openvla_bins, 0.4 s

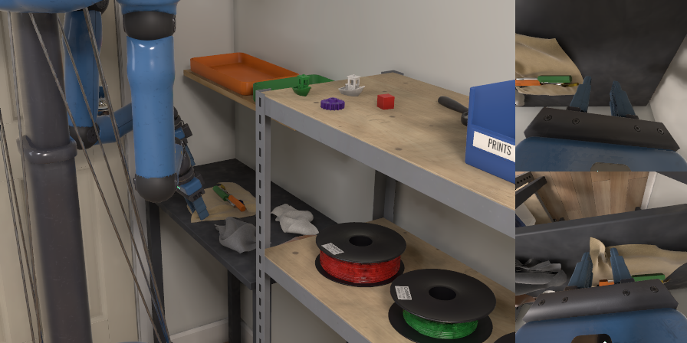R -168 116 2122, 31 79 53, -55 -30 78, 34. L -219 -35 2353, 37 84 40, -18 -36 92, 36. Base. Camera 899, 0 -93 -36

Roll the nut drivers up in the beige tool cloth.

133 113 126 125 127 132 92 139 131 122 126 115 130 98 128 128 128
